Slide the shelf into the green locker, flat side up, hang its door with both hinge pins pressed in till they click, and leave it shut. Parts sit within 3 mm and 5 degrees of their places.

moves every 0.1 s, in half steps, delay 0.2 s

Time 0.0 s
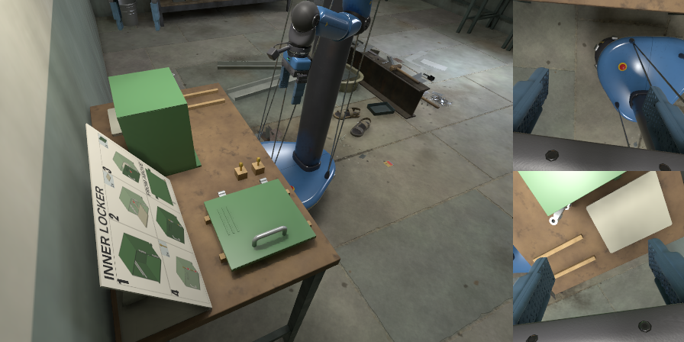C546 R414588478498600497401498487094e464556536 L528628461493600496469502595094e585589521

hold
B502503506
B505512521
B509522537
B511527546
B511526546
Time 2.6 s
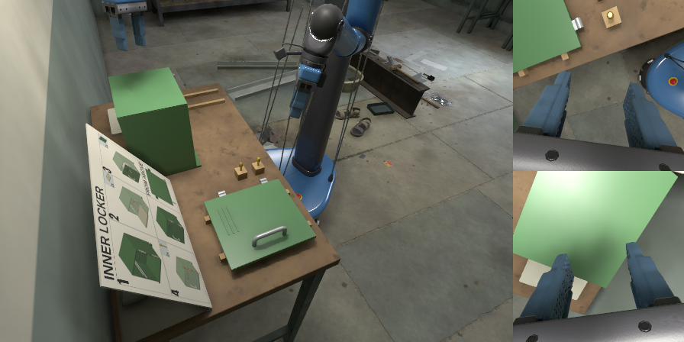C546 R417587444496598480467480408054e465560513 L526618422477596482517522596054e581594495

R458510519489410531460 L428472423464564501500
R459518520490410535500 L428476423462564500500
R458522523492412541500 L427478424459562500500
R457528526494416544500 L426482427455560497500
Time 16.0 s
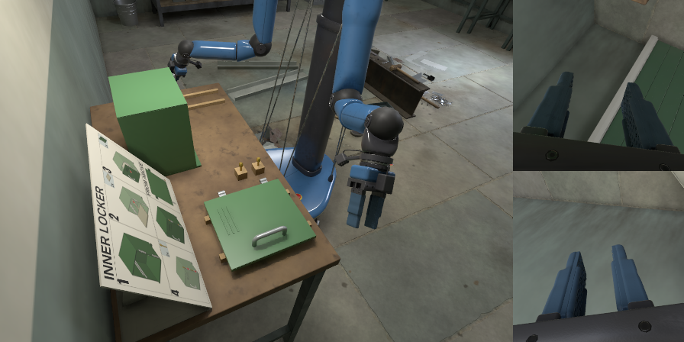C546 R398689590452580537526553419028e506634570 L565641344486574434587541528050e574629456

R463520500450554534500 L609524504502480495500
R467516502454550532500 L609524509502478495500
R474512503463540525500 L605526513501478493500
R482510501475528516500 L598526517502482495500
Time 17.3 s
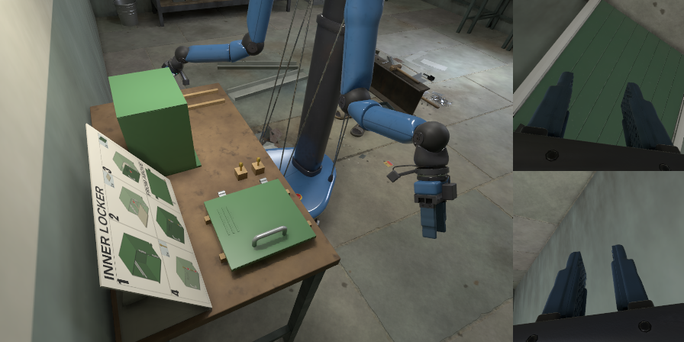C546 R386696590441577526460500408028e498633571 L611652348512575435578534553050e582630460

L496494505 B504463493
B505455492
B505453491
B505459492
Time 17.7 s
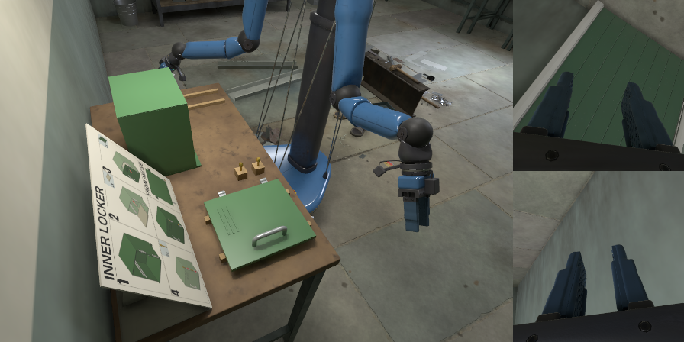C546 R379695601441576527458500409028e492633579 L600653355511575435578534552050e575630466

B503471494
B501487497
hold
hold
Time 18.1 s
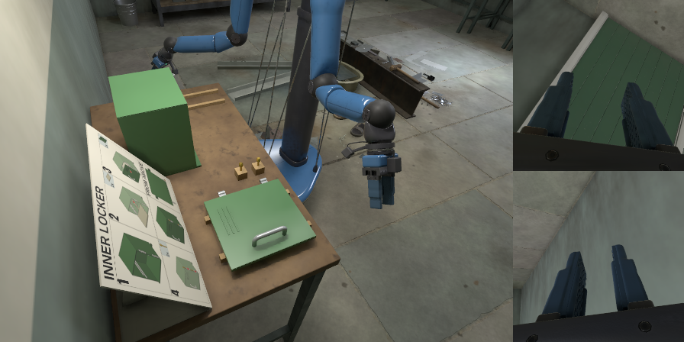C546 R368697618442577527456499410028e481633593 L583650368510575434580534550050e560630479

hold
hold
hold
hold
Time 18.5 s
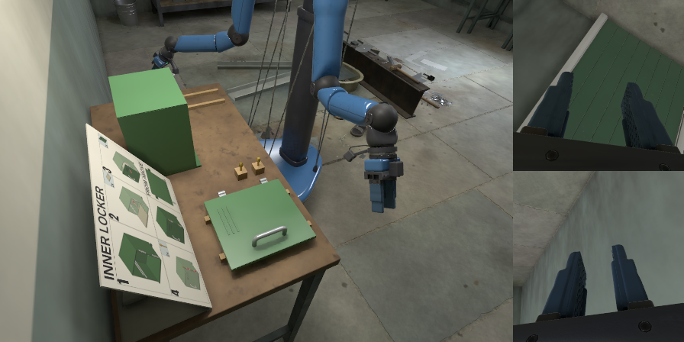C546 R369695616442576528456500410028e481633594 L585652366509575435579534550050e560630479

hold
hold
hold
hold
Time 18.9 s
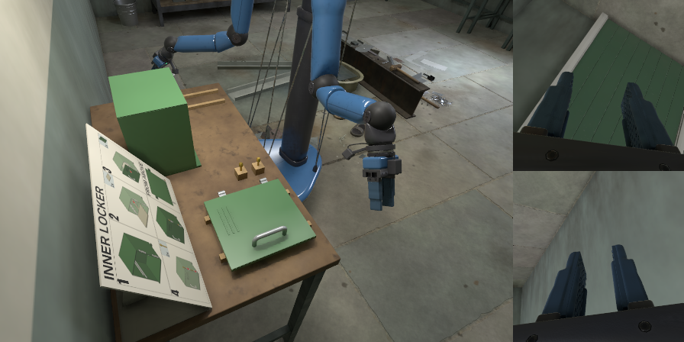C546 R369696617442577528456500410028e480633594 L584652367509575434580534550050e560630480

R498504501 L498500501
R500508500e500508500 L500506500e500508500
R500514500e500516500 L500514500e500516500
R502520499e500524500 L500522500e500522500
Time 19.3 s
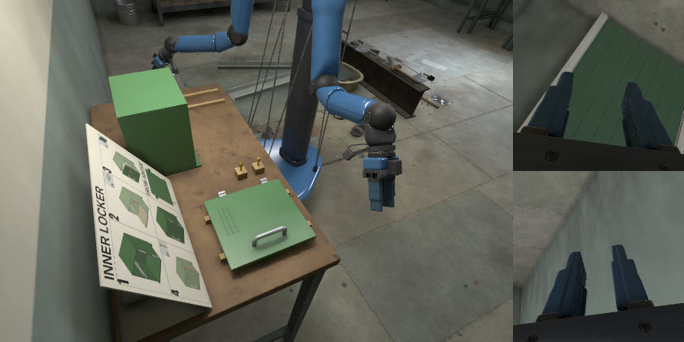C546 R369696617442577528456500410028e480633594 L584652367509575434580534550050e560630479

R500524500e500528500 L500526500e500528500
R500532500e500534500 L500532500e500534500
R500540500e500538500 L500538500e500538500
R500544500e500540500 L500544500e501540502
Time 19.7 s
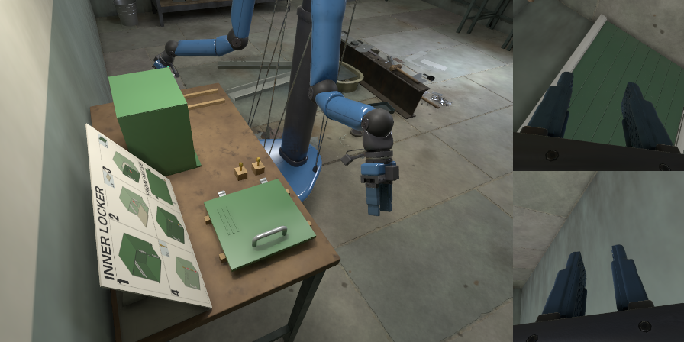C546 R369701617442577528456500410028e481638594 L584657367509575434580534550050e560635480

R500548500e498540501 L500548500e499542503
R500548500e498540501 L500548500e499542503
R500542500e500540500 L500542500e500540500
R500540500e500540500 L501540502e500540500
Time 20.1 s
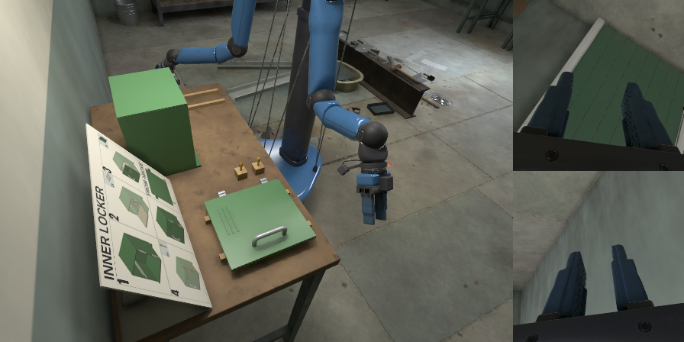C546 R369712617442577528456500410028e480647594 L584668367509575435580534550050e560644480

R501540502e500540500 L501538502e500540500
R501538502e500540500 L500538500e500540500
R500536500e500540500 L500536500e501540497
R500538500e500540500 L500538500e500540500
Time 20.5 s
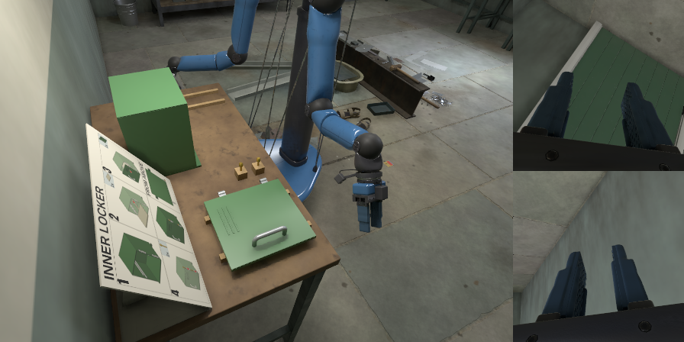C546 R369721617442577528456500410028e480656594 L584677367509575434580534550050e560653480

R500542500e500540500 L500540500e500540500
R500540500e500540500 L500540500e500540500
R500536500e500540500 L500538500e500540500
R500540500e500540500 L500540500e500540500
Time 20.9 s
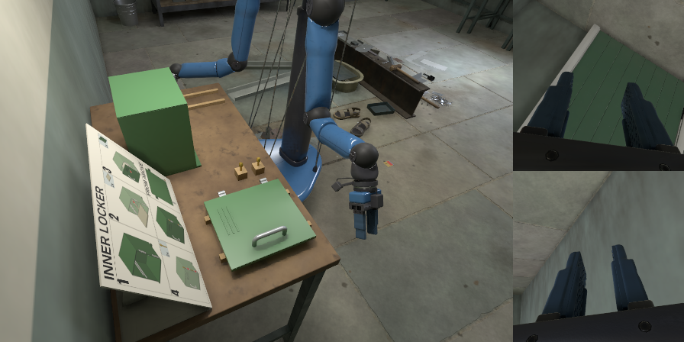C546 R369730617442577528456500410028e480665594 L584686367509575434580534550050e560662480

R500540500e500540500 L500540500e500540500
R500538500e500540500 L500538500e500540500
R500538500e502540499 L500536500e502540499
R500542500e500540500 L500540500e500540500
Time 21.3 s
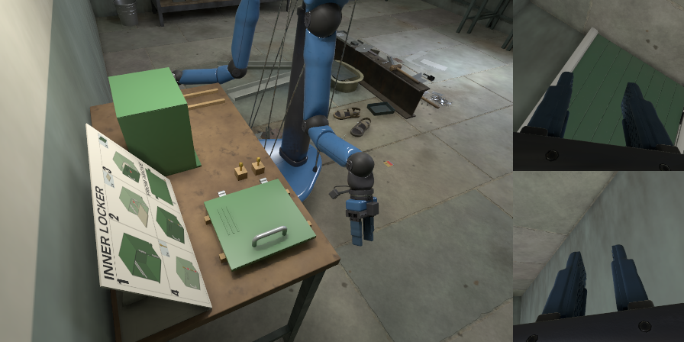C546 R369739617442577528456500410028e480674594 L584695367509575434580534550050e560671480

R500540500e500540500 L500540500e500540500
R500538500e500540500 L500540500e500540500
R502538499e502540499 L500538500e500540500
R500542500e500540500 L500540500e500540500
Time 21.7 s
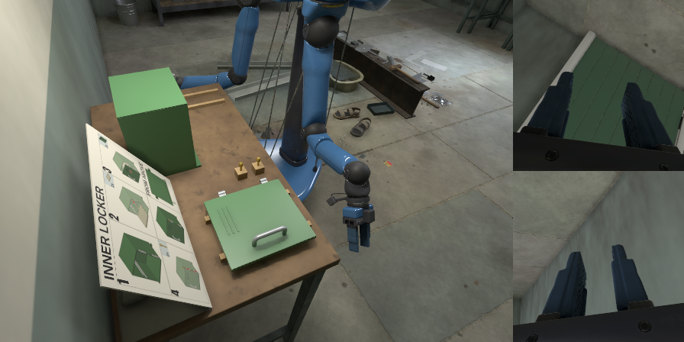C546 R369748617442577528456500410028e480683594 L584704367509575434580534550050e560680480

R500540500e500540500 L500540500e500540500
R500536500e500540500 L500538500e500540500
R500540500e500540500 L500540500e500540500
R500540500e500540500 L502538499e500540500
